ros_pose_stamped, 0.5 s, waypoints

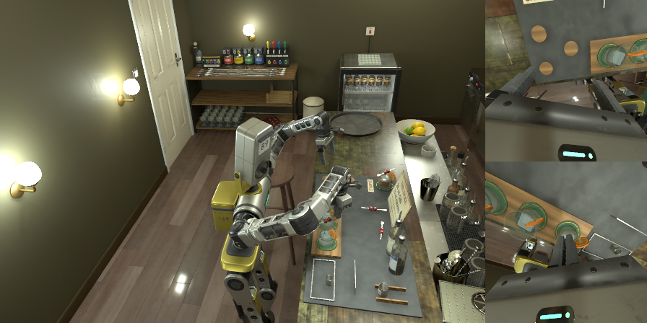R 413 -32 168, 1 0 -100, 62 -79 1, 3. L 366 368 204, 20 -8 -98, -36 -93 0, 110. Base. Camera 361 -1300 1249, -22 82 -54, 98 20 -8
right_pose: {position: {x: 0.4133, y: -0.0320, z: 0.1680}, orientation: {x: 0.945, y: 0.326, z: 0.004, w: 0.002}}
right_gripper: {position: 0.0032}
left_pose: {position: {x: 0.3660, y: 0.3683, z: 0.2040}, orientation: {x: 0.978, y: -0.180, z: 0.106, w: 0.019}}
left_gripper: {position: 0.1099}
base: {forward: 0.0000, left: 0.0000, turn_left: 0.000}

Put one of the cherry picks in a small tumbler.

right_pose: {position: {x: 0.4125, y: -0.0185, z: 0.1536}, orientation: {x: 0.938, y: 0.345, z: 0.000, w: -0.002}}
right_gripper: {position: 0.0040}
left_pose: {position: {x: 0.3660, y: 0.3676, z: 0.2044}, orientation: {x: 0.978, y: -0.180, z: 0.106, w: 0.019}}
